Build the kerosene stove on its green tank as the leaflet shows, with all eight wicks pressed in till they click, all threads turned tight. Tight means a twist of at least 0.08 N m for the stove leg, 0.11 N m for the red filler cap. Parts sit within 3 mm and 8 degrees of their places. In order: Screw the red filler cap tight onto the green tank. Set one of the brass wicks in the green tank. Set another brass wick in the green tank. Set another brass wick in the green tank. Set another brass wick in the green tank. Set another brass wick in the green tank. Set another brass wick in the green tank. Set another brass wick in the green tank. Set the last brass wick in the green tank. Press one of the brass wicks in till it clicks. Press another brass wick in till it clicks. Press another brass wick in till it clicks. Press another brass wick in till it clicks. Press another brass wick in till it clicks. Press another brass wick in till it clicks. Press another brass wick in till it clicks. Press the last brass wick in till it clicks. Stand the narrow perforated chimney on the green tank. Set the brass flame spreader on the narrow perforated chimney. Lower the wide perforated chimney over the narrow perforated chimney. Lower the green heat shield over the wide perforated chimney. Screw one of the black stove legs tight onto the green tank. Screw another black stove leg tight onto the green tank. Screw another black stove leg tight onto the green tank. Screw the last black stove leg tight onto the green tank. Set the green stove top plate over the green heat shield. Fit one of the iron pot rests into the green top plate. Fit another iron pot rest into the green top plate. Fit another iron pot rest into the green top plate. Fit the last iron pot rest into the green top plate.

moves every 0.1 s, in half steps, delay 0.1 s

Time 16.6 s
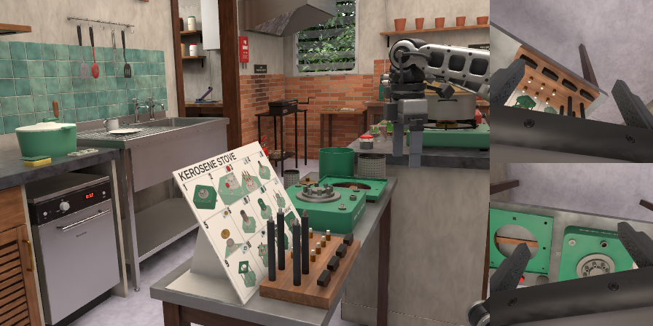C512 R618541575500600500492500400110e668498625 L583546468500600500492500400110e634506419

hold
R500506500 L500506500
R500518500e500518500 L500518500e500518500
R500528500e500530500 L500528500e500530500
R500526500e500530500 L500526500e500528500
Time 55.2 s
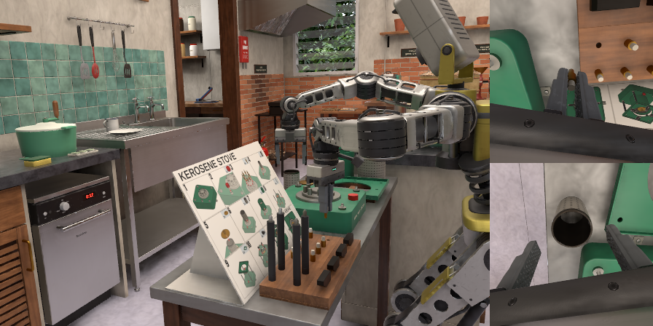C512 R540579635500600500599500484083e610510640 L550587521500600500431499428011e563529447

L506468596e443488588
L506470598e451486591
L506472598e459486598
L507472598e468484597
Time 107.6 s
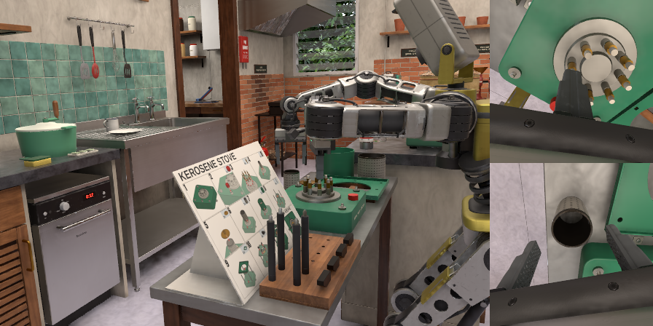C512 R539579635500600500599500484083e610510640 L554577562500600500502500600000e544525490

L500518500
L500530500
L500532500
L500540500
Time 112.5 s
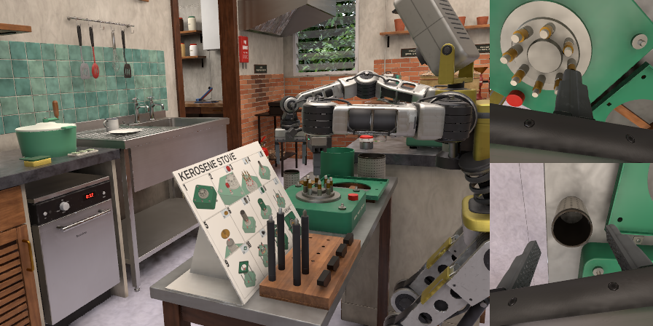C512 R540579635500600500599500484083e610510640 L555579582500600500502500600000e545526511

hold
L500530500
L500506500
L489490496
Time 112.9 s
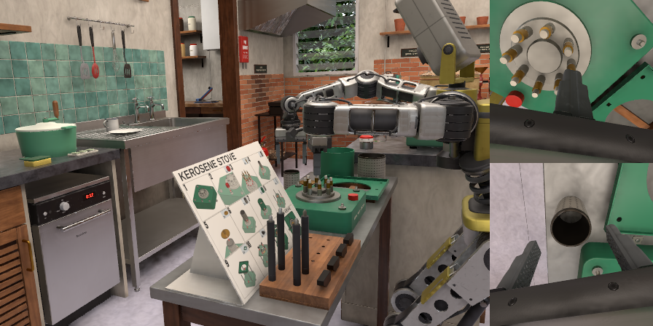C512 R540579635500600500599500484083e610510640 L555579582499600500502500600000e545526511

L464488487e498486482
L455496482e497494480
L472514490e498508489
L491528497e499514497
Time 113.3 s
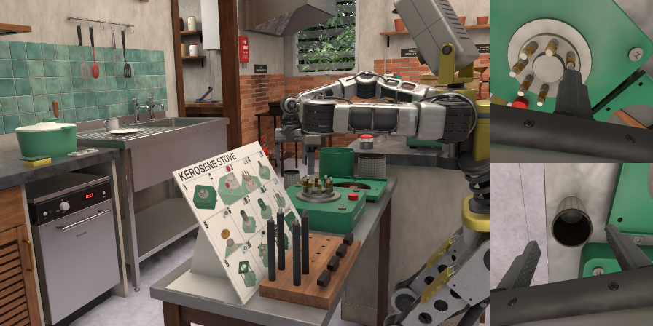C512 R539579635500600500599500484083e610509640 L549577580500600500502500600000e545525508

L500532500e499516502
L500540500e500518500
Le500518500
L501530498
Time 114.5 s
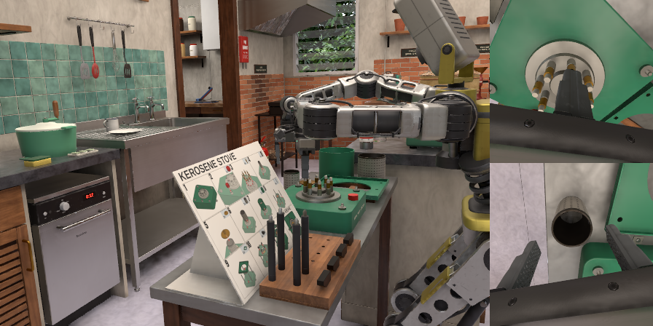C512 R540579635500600500599500484083e610509640 L544578573500600501502499600000e544526500

L500542500
L501530498
L501506498
L504490489
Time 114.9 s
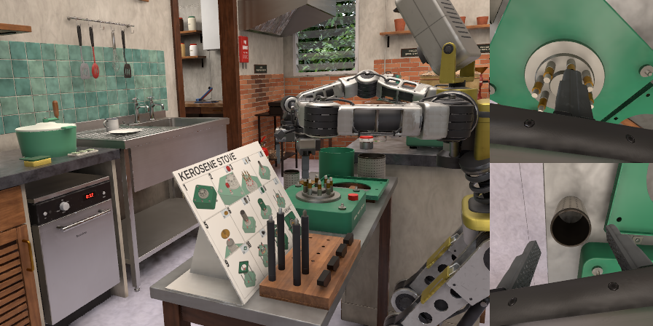C512 R540579635500600500599500484083e610509640 L544579573499600501502499600000e544525500

L513488464
L517496453
L510514472
L503528492
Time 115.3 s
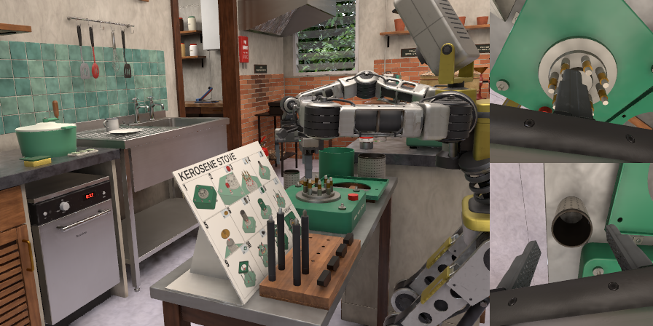C512 R539579635500600500599500484083e610509640 L546577566500600500502500600000e544525494

L502532501
L500540500
L500540500
L500530500
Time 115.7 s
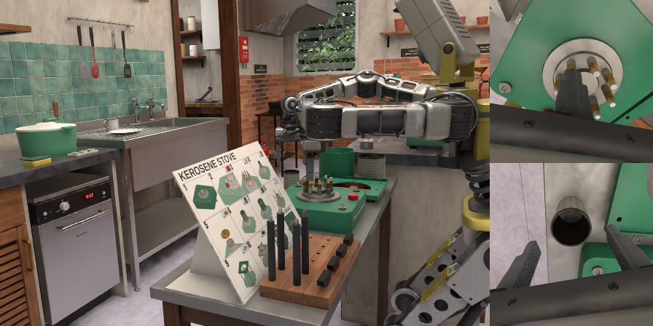C512 R540579635500600500599500484083e610509640 L547579565499600501502499600000e544526493

L500506500
L502490501
L502488501
hold
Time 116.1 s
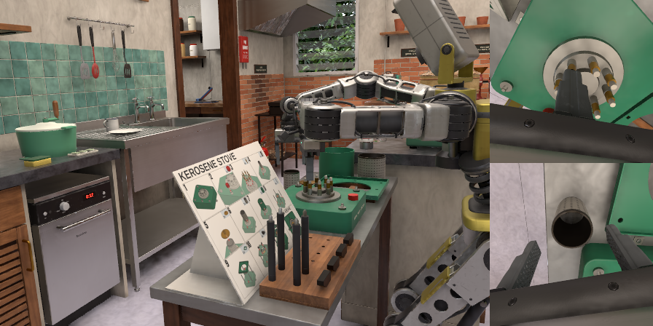C512 R539580635500600500599500484083e610510640 L547578565500600500502500600000e544526493

L498498499
hold
R500510500 L496494492500500500532
R501530498 L490482469500498500500e503488467
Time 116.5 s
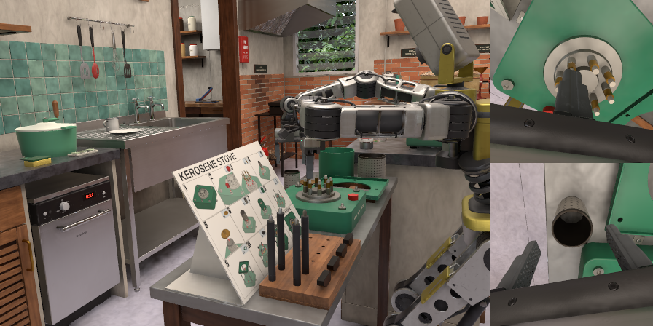C512 R539579635500600500599500484083e610509640 L547577565500600500502500600000e544525493

R501552496 L482474443500496500500e508482443
R503568499 L475474421500494500500
R500566500 L472478407500492500500
R500540500 L471480403500492500500
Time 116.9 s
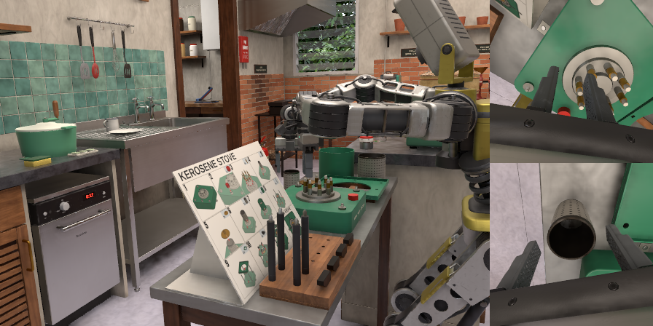C512 R540590635501600500599500484083e608514640 L543572554500600500499500600032e546523482

R500514500499500502460 L470482400498494499500
R500502500499500502460 L469484402498494499500
R500500500500500500460 L469484402500494500500
R500500500500500500490 L469486402500494500500
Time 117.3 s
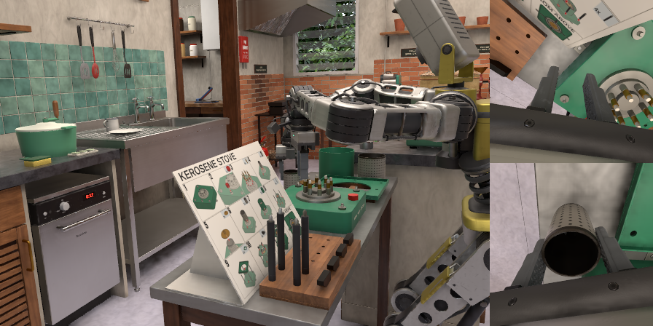C512 R540595635500600500599500484058e608517640 L536568532500600500493500600032e553523462

R500500500500500500490 L470486400498494499500
R500500500500500500490 L469486402498492499500
L469486402500492500500
L469486402500494500500
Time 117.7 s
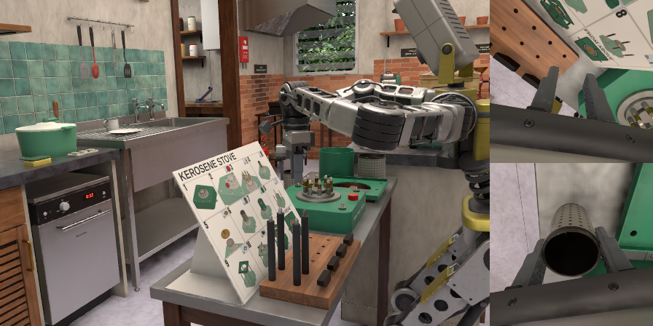C512 R540595635500600500599500484058e608517640 L530565513500600500489500599032e563525448

L469486402499494502500
L470486400497492501500
L470488400498492499500
L469492404500494500500
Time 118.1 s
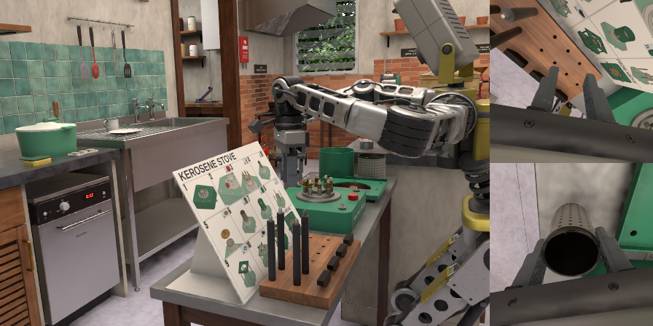C512 R540595635500600500599500484058e608517640 L523561488500600500483500599032e572526439

L471498413500494500500
L479506433
L488510457497498501500
L494506481
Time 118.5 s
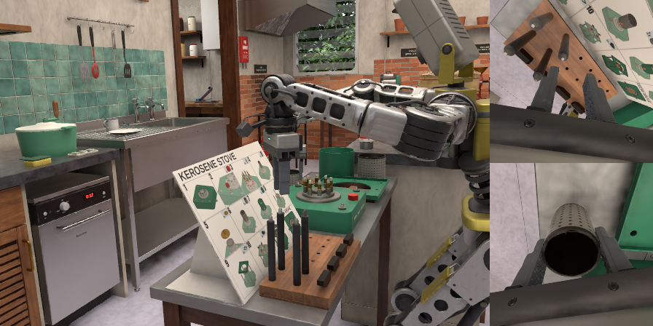C512 R540595635500600500599500484058e608517640 L517560470500600501479500598032e577526435

L498502495
hold
hold
R500492500
R500480500
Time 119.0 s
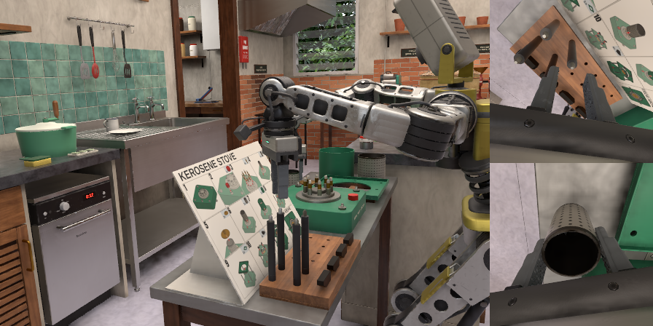C512 R540595635500600500599500484058e608517640 L516562466500600500479500598032e578526435

R501452496500498500500
R502428488500496500500
R506414472500494500500
R511416457500492500500
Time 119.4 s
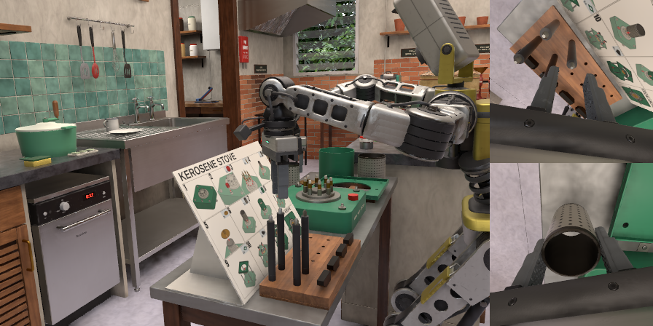C512 R540585633500600500599500486058e609512640 L516562466500600499479500598032e578526435

R515424441500494500500
R517434430501494498500
R518448419501492498500
R521458412500492500500
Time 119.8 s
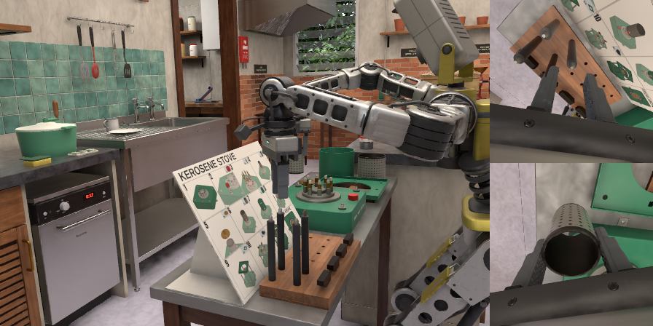C512 R542570623499600500600501490058e612501638 L516562466500600499479500598032e578526435

R522468410498494499500
R522474408498494499500
R523478406500492500500
R524480404500492500500e493472455
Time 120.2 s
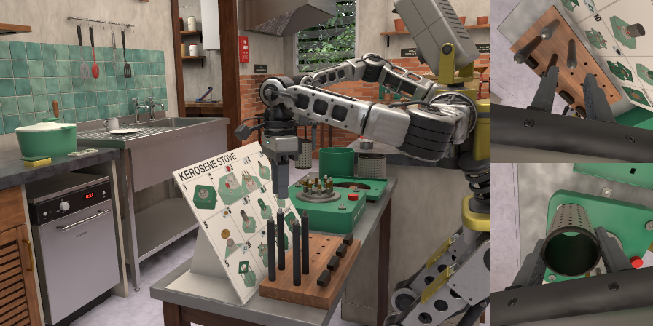C512 R547561604500600500600500495058e612494632 L516562466500600499479500598032e578526435

R522484404500494500500
R520488407500494500500
R519496422498494499500
R515506441498494499500
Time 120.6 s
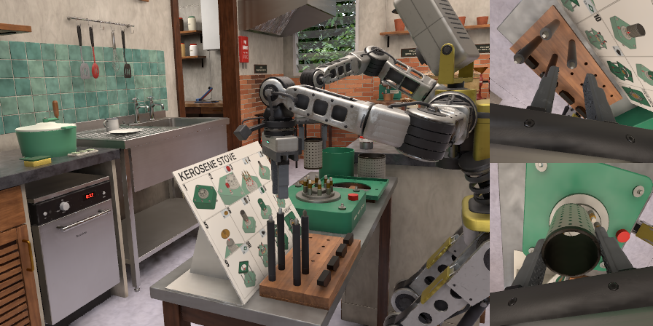C512 R552557580500600501600500501058e610489622 L516562466500600499479500598032e578527435

R507514469
R501516490
R500510500
hold
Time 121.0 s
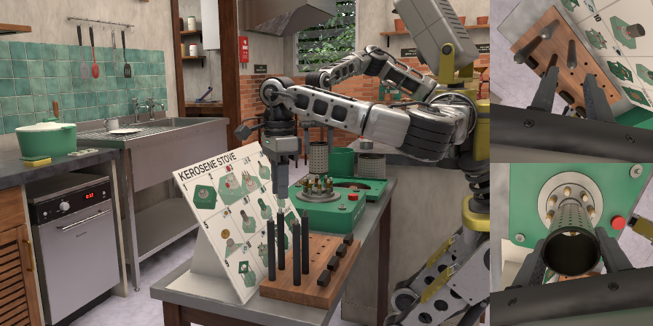C512 R554559572500600500600500504058e608489618 L516562466500600500479500598032e578527435

hold
R497508501
R497520503
R497536501
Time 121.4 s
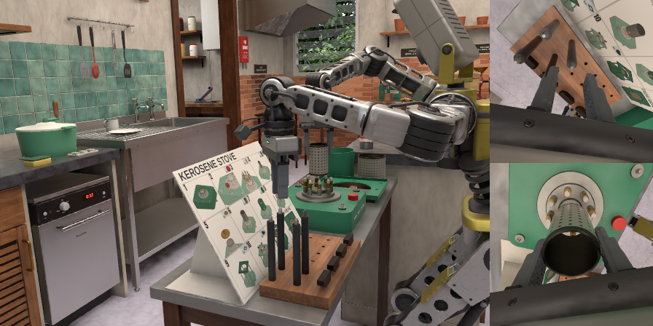C512 R554560572500600500600500504058e607490618 L516562466500600500479500598032e578527435

R500546500
R500546500
R500540500
R501532498
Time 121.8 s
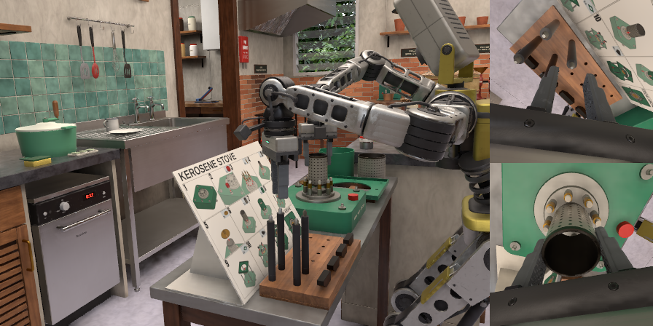C512 R554569572500600500600500504058e605494618 L516562466500600500479500598032e578527435

R501524498
R500512500
hold
hold
